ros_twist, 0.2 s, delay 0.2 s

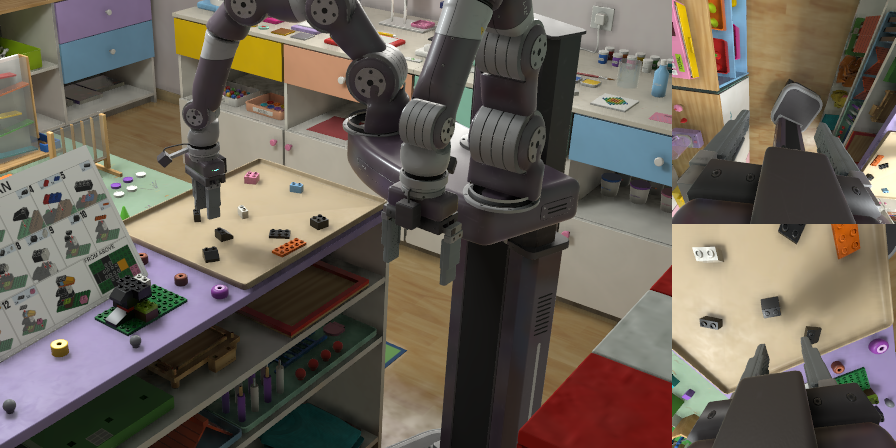R 311 -465 857, 0 1 -100, -5 100 1, 47. L 302 280 1075, 0 0 -100, 30 -95 0, 94. Base. Camera 1082 1265 1777, -48 -75 -45, -85 53 1

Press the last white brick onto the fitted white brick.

right_twist: {linear: {x: -0.193, y: -0.135, z: -0.024}, angular: {x: 0.03, y: 0.01, z: -0.18}}
right_gripper: {position: 0.047}
left_twist: {linear: {x: -0.002, y: -0.001, z: 0.001}, angular: {x: 0.00, y: 0.00, z: 0.00}}
left_gripper: {position: 0.094}
cmd_vel: {linear: {x: 0.000, y: 0.000}, angular: {z: 0.00}}
